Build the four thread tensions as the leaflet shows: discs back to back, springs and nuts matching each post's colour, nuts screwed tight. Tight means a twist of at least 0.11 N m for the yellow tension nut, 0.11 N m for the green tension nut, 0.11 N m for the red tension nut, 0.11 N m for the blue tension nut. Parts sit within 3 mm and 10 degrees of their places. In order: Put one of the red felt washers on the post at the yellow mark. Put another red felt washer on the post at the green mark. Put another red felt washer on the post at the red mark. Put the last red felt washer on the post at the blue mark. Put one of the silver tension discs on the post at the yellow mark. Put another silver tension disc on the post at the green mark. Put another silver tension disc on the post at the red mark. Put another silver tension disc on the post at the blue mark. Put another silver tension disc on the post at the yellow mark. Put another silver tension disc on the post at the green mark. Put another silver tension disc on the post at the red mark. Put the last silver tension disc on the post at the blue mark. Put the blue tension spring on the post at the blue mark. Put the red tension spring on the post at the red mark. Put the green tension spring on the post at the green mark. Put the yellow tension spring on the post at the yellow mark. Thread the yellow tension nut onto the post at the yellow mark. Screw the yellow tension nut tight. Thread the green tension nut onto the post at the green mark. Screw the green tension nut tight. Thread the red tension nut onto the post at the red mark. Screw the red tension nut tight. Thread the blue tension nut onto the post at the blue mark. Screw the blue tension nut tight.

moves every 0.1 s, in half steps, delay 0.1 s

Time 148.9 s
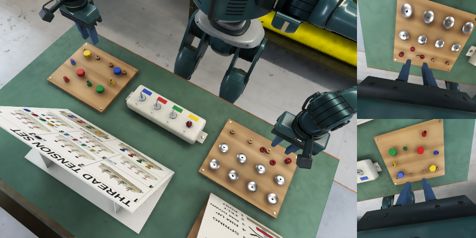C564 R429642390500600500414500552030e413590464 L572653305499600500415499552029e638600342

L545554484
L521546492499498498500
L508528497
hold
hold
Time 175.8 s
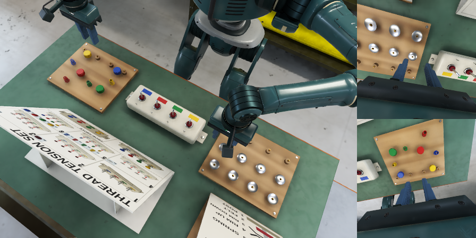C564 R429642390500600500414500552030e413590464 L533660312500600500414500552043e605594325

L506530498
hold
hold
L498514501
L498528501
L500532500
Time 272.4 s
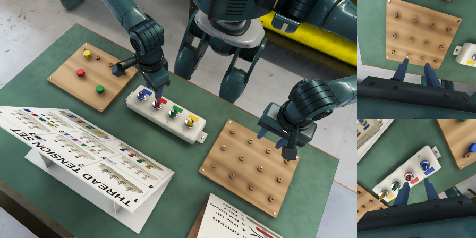C564 R476653353500600499448501585038e432580412 L560647309500600500414500552042e630597336

R410500570501538502500
R412500569500536500500e450498590
R412502569502536499500e457500592
R410500570503538500500
R410500570501538502500
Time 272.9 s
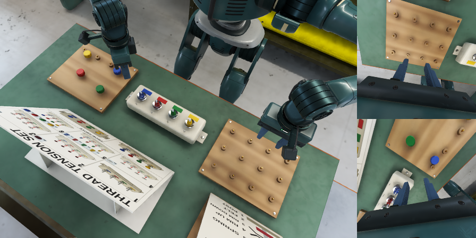C564 R452653372500600500480501598038e419580437 L560647309500600500414500552042e630597336

R410500567501536502500
R409502568501536502500
R412504569503536500500
R412510569503536500500
R413518568501538502500
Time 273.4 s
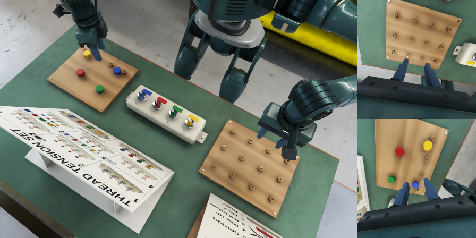C564 R429654390500600500513500599038e413588462 L560647309500600500414500552042e630597336

R420532563501538502500e496556578
R437542550500528500500e499554556
R461548532501514502500
R482538513501504502500
hold
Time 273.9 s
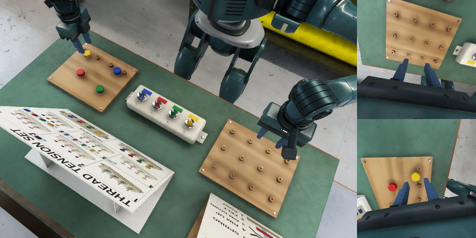C564 R415663400500600500533500594038e413598475 L560647309500600500414500552042e630597336

hold
hold
R500500500
hold
R499510498
R498524497
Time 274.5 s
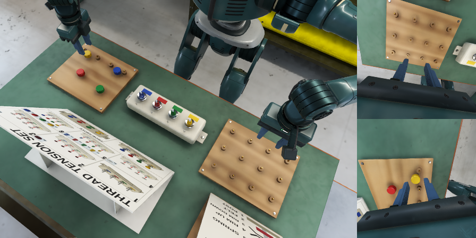C564 R415665400500600500533500594038e413599475 L560647309500600500414500552042e630597336

R498534497
R499536498
R500526500
R500512500
hold
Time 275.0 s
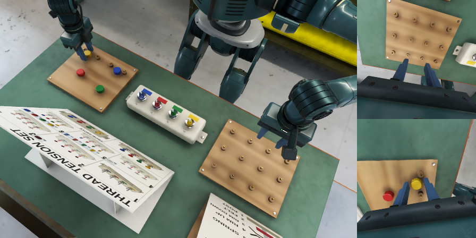C564 R415672400500600500533500594038e412600473 L560647309500600500414500552042e630597336

hold
R500500500500500500478
hold
hold
hold
hold
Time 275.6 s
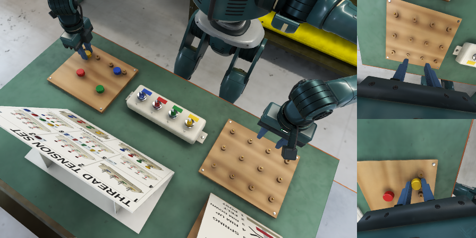C564 R415672400500600500533500594025e412600473 L560647309500600500414500552042e630597336

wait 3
R502474499
R505444496500498500500
R518420484500486500500
R537416470500472500500
R560432453500464500500
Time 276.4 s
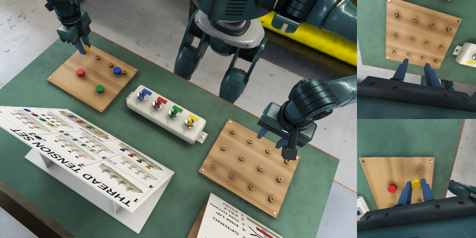C564 R416662399500600500529500596025e412598473 L560647309500600500414500552042e630597336

R576454441500462500500
R585478434500462500500
R590492430499462498500e506470411
R593500430499462498500e514470402
R593500430499464498500e520474400
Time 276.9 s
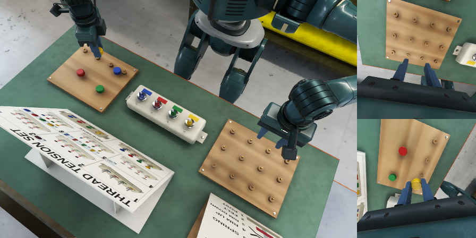C564 R438651382499600500492500600025e413588449 L560647309500600500414500552042e630597336

R590500430499464498500e526482401
R590498430499464498500e531486404
R591500432500462500500e540490403
R590500430500462500500e546492405
R590500430499462498500
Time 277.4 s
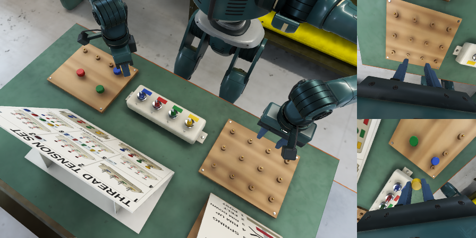C564 R460651366499600500463500593025e420584428 L560647309500600500414500552042e630597336

R588500431499464498500
R591500432499464498500
R591500432498464501500
R590500430498462501500
R588500431499462498500e581508432
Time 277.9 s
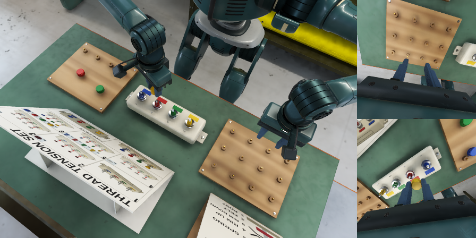C564 R486651346499600500431499573025e441586400 L560647309500600500414500552042e630597336

R587500432499464498500e586510438
R582500436497466500500
R564506449498478501500
R544510465
R521508482
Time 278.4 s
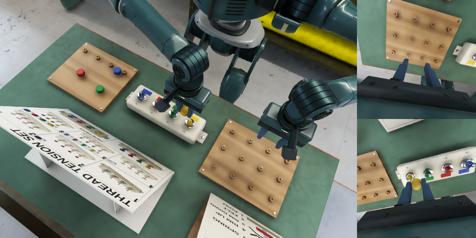C564 R506652331500600500415500552025e458590389 L560647309500600500414500552042e630597336

hold
hold
hold
R500500500
hold
R500504500
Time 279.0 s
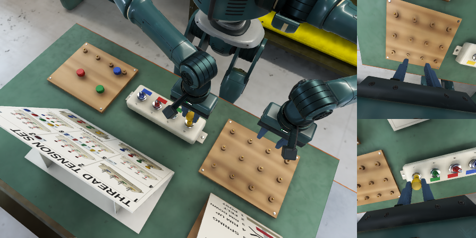C564 R509653329500600500414500552025e461591387 L560647309500600500414500552042e630597336

R500510500
R500514500
R500514500
hold
hold
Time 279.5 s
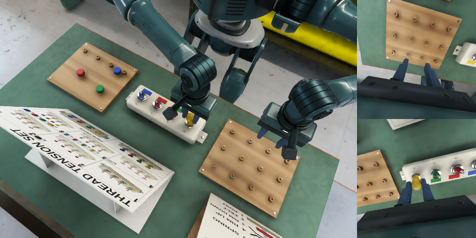C564 R509655329500600500414500552025e461592387 L560647309500600500414500552042e630597336

hold
R499504498500544500500
R499504498500588500500
R499504498500608500500
R499504498500612500500
R500504497500612500500e508480504
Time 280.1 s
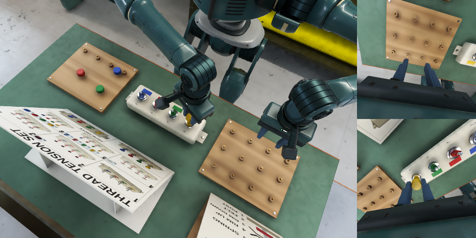C564 R509655329500600500458500591025e462590387 L560647309500600500414500552042e630597336

R500504497498610501500
R500504497498610501500
R500504497500612500500
R500504497498612501500
R500504497498612501500
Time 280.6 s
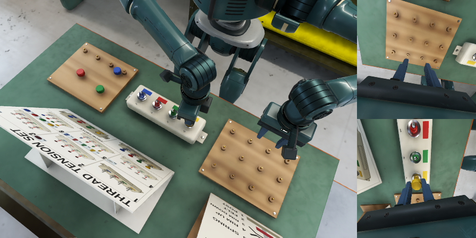C564 R509655329500600501554500584025e464585388 L560647309500600500414500552042e630597336

R500504497500610500500
R500504497498610501500
R500502497498610501500e515478504
R500502497498610501500
R500502497498612501500
